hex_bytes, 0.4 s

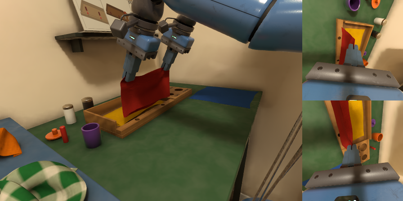R 50 76 592, -37 88 29, -70 -47 53, 2. L -66 76 442, -37 89 28, -71 -46 54, 2. Base. Camera 249, -2 33 94, 100 6 0

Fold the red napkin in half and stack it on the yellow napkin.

7BDA869916467F67FBFEC7B0A7F98A6388047FEFDA800800800
